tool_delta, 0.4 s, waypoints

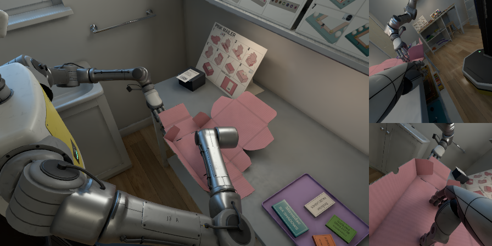R 43 819 624, 1 100 1, -40 0 92, 86, tips 10 1 134, 25 103 135, 7 103 134, -11 105 131. L -203 843 880, 4 100 -7, -53 8 84, 39, tips 30 -105 101, 29 -155 104, 5 -165 111, -19 -157 105. Base. Camera 1637, -5 71 70, 100 7 0

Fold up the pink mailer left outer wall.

R501498510501501500503t499498500i500500500m500502501r500500500 L468442454501500500501t500500500i500500500m499500499r500500499
